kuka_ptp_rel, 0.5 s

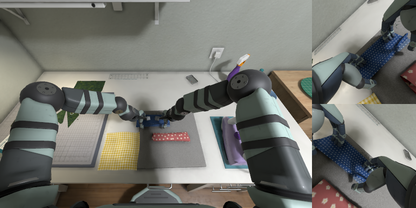R joints 107 7 33 96 22 12 -1, 509 -44 154, -22 20 -96, 98 4 -22, 54, tips 12 7 104, 18 73 105, 3 73 105, -10 73 102. L joints 100 22 47 98 32 16 -15, 506 73 156, -23 -22 -95, -97 5 22, 54, tips 12 -6 104, 18 -73 105, 3 -73 105, -11 -73 102. Torso joints 811. Base. Head 0 52. Camera 131 1 817, 61 0 -79, 0 -100 0

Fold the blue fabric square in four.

R: PTP_REL {A1 -0.25, A2 -0.09, A3 -0.03, A4 -0.12, A5 -0.05, A6 0.12, A7 -0.01}
R: GRIP(54.5)
L: PTP_REL {A1 -0.28, A2 -0.19, A3 -0.07, A4 -0.38, A5 -0.19, A6 -0.04, A7 -0.10}
L: GRIP(55.1)
